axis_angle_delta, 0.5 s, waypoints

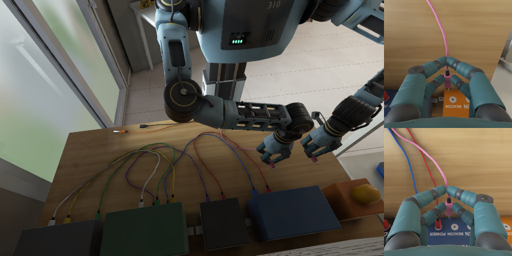R 386 51 81, 0 0 -100, 0 100 0, 0, tips 19 -10 127, 19 5 125, -19 14 130, -19 -10 130. L 384 213 81, -1 0 -100, -1 100 0, 0, tips 18 3 131, 19 -7 131, -19 -12 130, -19 11 129. Base. Camera 642 -247 674, -59 5 -81, 13 99 -4

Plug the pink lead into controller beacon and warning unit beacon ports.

right position: 0.0 0.0 0.0; thumb: 0.0 -0.1 0.0; index: 0.0 -0.2 0.0; middle: 0.0 -1.6 -0.7; ring: 0.0 1.6 -0.7
left position: 0.1 0.0 0.0; thumb: 0.0 -2.7 -2.0; index: 0.0 3.9 -3.2; middle: 0.0 3.4 -2.3; ring: 0.0 -3.5 -2.4
base: 1.1 1.2 -0.1
